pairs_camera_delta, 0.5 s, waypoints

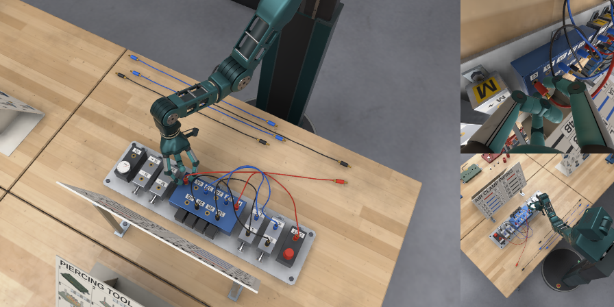R -144 76 1256, 25 91 32, 26 25 -93, 30, tips 0 29 106, 17 10 152, -18 10 152. Base. Camera 1233, 2 -44 -90

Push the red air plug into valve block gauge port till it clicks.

position x=+1 y=-6 z=-16 rotation rx=+2.7 ry=-0.8 rz=+1.2 grip=-1 thumb thumb_x=+0 thumb_y=+0 thumb_z=+0 index index_x=-1 index_y=+0 index_z=+0 middle middle_x=+0 middle_y=+0 middle_z=+0 | base forward=+0 left=+0 turn_left=+0.0
